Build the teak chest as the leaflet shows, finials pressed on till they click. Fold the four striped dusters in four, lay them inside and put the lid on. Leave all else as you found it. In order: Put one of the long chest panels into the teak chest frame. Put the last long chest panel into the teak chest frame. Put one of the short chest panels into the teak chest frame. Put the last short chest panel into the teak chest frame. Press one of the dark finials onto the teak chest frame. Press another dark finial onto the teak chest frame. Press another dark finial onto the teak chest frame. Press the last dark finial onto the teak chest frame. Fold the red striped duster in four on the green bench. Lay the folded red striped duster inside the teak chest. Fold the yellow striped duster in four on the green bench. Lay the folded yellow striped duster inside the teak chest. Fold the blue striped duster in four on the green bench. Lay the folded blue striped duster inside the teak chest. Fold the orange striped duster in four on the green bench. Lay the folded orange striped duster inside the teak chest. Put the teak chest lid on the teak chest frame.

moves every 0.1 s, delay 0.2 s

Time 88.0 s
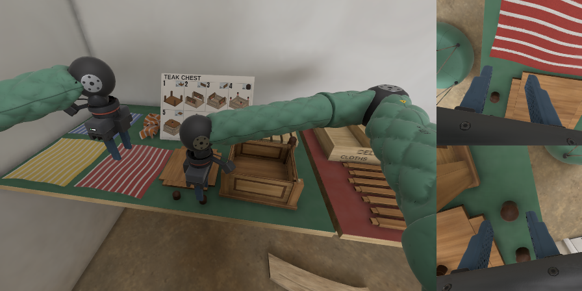C537 R485611341500600500478500403042e608548362 L426582354500600500522500597041e320551292

R501515499
R501514499
R501511499
R501507499
R501503499
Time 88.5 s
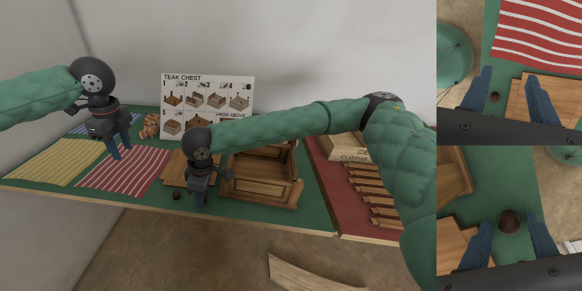C537 R485619341500600500479500402042e608554362 L426582354500600500522500597041e320551292

hold
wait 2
R501499500500500500460
R501499500500500500460
R501499499500500500460
hold
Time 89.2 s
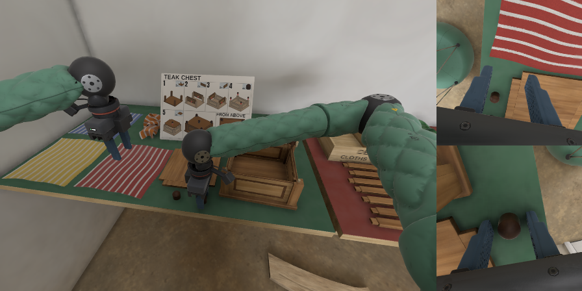C537 R485620341500600500479500402042e608555362 L426582354500600500522500597041e320551292

R500499499500500500475
hold
hold
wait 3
R501495499 L503499499
R501490499 L505500499
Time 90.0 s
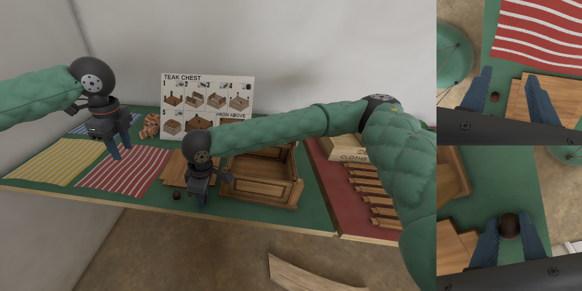C537 R485620341500600500479500402025e608555362 L426582354500600500522500597041e320551292

R501482499e501489501 L508501498
R501476499 L510501496e504501508
R501468499 L513502495e506501510
R501462499 L515503495e507501512
R501457499 L518505495
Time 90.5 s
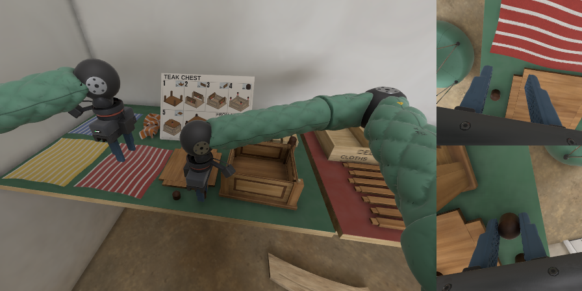C537 R485610341500600500479500402025e608548362 L431584353500600500522500598041e322551295

R502452500 L521505494
R506456499 L523506493
R513463498 L525506492
R528476498 L526507492
R542489498 L527507493
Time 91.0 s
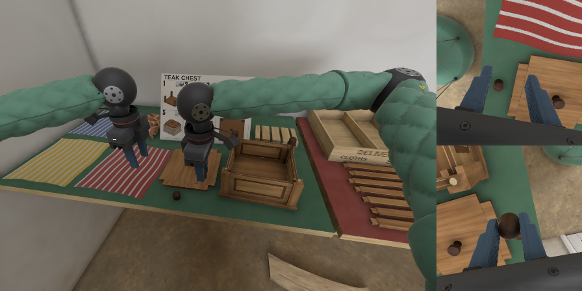C537 R487588340500600500479500402025e611536360 L442588350500600500522500598041e327552303

R549497497e550506474 L524507493
R550498497e551504470 L519507494
R549498497 L514509495
R548498497 L512510496
R548498497 L510512497
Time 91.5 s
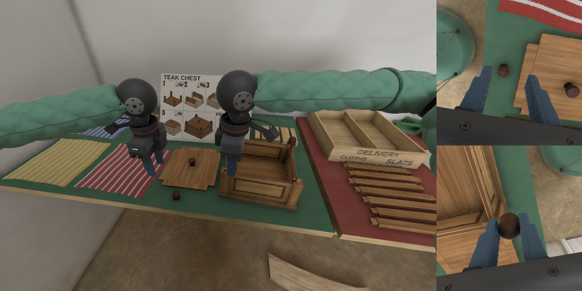C537 R509585340500600500479500402025e631536348 L452592347500600500522500597041e333554310

R549498497 L509513498
R549498497e543507456 L508513497500499500500
R548498497500501500500e541505453 L508514497
R543498497 L508514497
R539499498 L508514497e506507506
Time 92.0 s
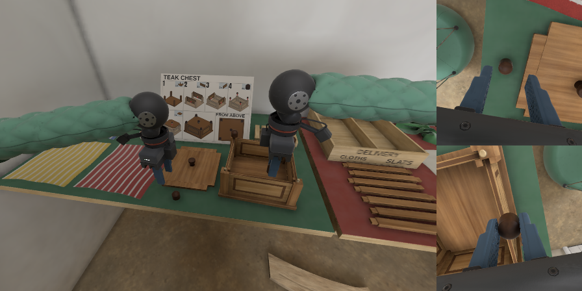C537 R538585338499600500478500402025e662540320 L457600346500600500521500598041e337559315

R531500498 L507513497
R522501498 L506512498
R513505499 L505511498
R505509499 L504508498
R501510499 L503506498
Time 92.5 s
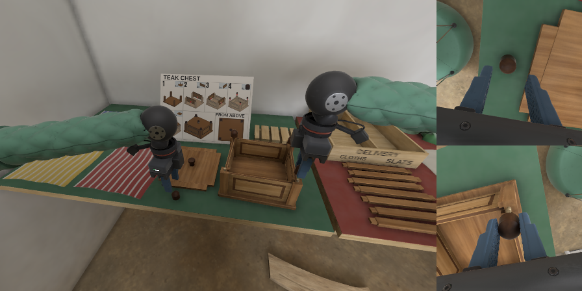C537 R553586338499600500478500402025e673544303 L461608346500600500521500598041e339562317

R500508499 L502504498
R499504499
hold
hold
hold
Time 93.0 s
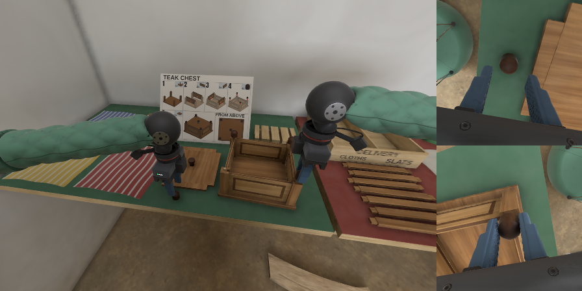C537 R554590338500600500478500402025e674545302 L462610345500600500521500598041e340564318

L500499499
hold
R498498499 L498499499
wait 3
R498500498 L499503499
R497501498 L498507498
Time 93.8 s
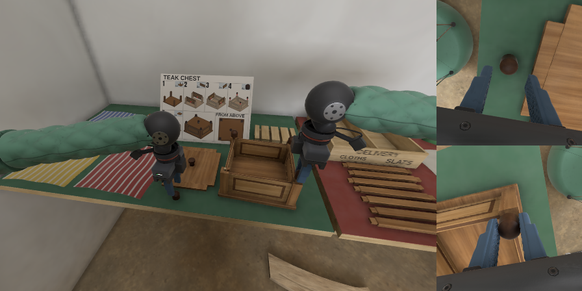C537 R553590338500600500478500402025e674545303 L462610345500600500521500598041e340564318

R497502498 L498511498500501499500
R498503499 L498513499
R499504499 L498514499
R500504499 L499513499
R500506499 L500511499
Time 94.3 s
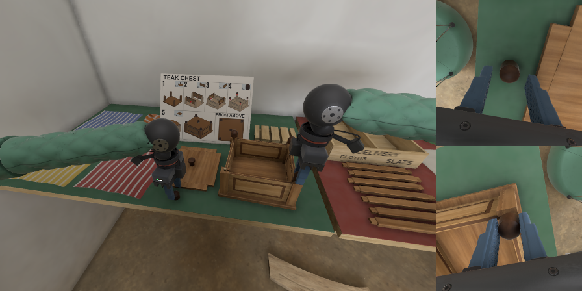C537 R553591338500600500478500402025e673546304 L461617345500600500522500597041e339568316

R500508499 L500508499
L499504500
hold
L500499499
hold
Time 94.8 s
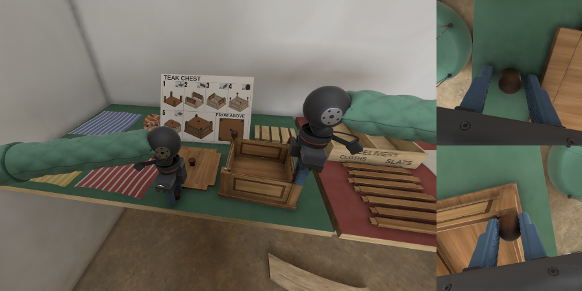C537 R553592338499600500478500402025e674546304 L462621345501600500522500597041e339570316

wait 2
R501503499
R501501499
R501499499
R500496498
R499492498
R499492499
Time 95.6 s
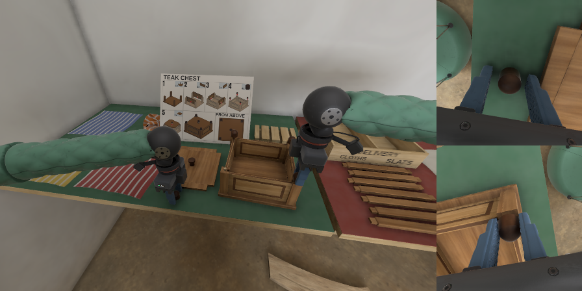C537 R553592338499600500478500402025e674546303 L462621345500600500522500597041e339570316

R499493499
R499494499
hold
hold
hold
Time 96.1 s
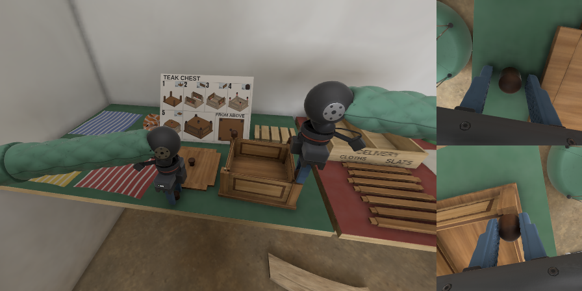C537 R553589338500600500478500402025e673545304 L461621345500600500522500597041e339570316

L499499499500500500460
L499499499500500500460
L499499499500500500460
L500499499500500500462
hold
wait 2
